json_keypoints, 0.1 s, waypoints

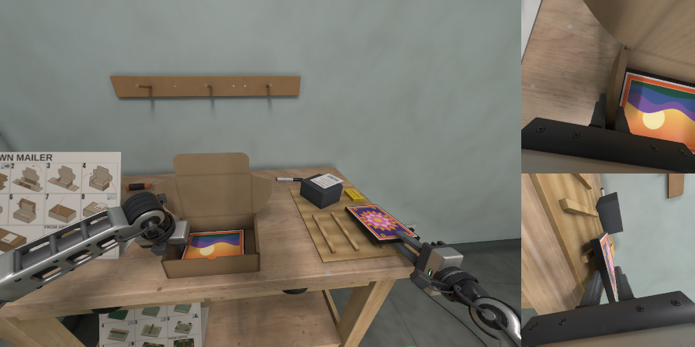R 455 -427 930, 99 2 -16, 16 0 99, 24. L 505 200 901, 36 0 -93, 1 -100 0, 9. Base. Camera 131 -8 1330, 88 -7 -47, -8 -100 0
{"right": {"points": [337.0, -430.1, 948.3, 452.1, -427.3, 908.0, 458.9, -427.2, 951.1]}, "left": {"points": [461.5, 199.5, 1013.2, 504.6, 185.4, 901.2, 504.4, 214.3, 901.2]}, "base": [0.0, 0.0, 0.000]}

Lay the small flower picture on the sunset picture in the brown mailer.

{"right": {"points": [336.7, -431.4, 949.1, 453.7, -427.7, 920.6, 456.8, -427.6, 940.3]}, "left": {"points": [462.3, 199.4, 1013.5, 505.4, 187.8, 901.4, 505.0, 212.3, 901.4]}, "base": [-0.1, 0.0, 0.000]}
